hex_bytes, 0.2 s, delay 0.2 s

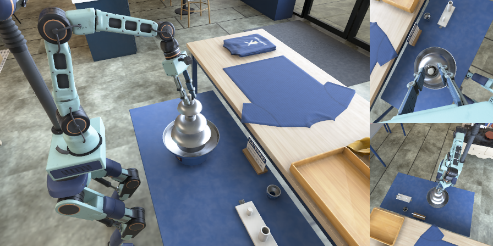R -11 624 830, 29 94 -18, -52 0 -86, 41. Base. Camera 991, -3 68 73, 100 4 0

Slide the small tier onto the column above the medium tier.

7B58038B0800800800BC2800800800
